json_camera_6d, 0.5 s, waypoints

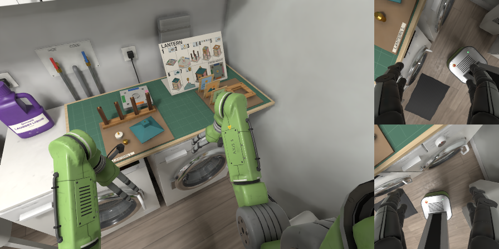R 100 93 715, -10 58 81, 100 7 7, 126, tips 18 -74 147, 18 74 147, -18 74 147, -18 -74 147. L -243 195 625, 8 54 84, 79 48 -39, 126, tips 18 74 147, 18 -74 147, -18 -74 147, -18 74 147. Base. Camera 718, 0 -66 -75
{"right": {"position": [0.100, 0.093, 0.715], "rotation": [0.016, -0.813, 0.581, 0.995, 0.070, 0.071], "gripper": 0.126, "thumb": [0.018, -0.074, 0.147], "index": [0.018, 0.074, 0.147], "middle": [-0.018, 0.074, 0.147], "ring": [-0.018, -0.074, 0.147]}, "left": {"position": [-0.243, 0.195, 0.625], "rotation": [0.612, -0.689, 0.387, 0.786, 0.479, -0.390], "gripper": 0.126, "thumb": [0.018, 0.074, 0.147], "index": [0.018, -0.074, 0.147], "middle": [-0.018, -0.074, 0.147], "ring": [-0.018, 0.074, 0.147]}, "base": [0.000, 0.000, 0.000]}

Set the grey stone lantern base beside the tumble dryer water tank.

{"right": {"position": [0.101, 0.092, 0.720], "rotation": [0.016, -0.811, 0.585, 0.995, 0.071, 0.071], "gripper": 0.126, "thumb": [0.018, -0.074, 0.147], "index": [0.018, 0.074, 0.147], "middle": [-0.018, 0.074, 0.147], "ring": [-0.018, -0.074, 0.147]}, "left": {"position": [-0.243, 0.192, 0.630], "rotation": [0.612, -0.687, 0.391, 0.786, 0.477, -0.393], "gripper": 0.126, "thumb": [0.018, 0.074, 0.147], "index": [0.018, -0.074, 0.147], "middle": [-0.018, -0.074, 0.147], "ring": [-0.018, 0.074, 0.147]}, "base": [0.092, -0.029, -0.088]}
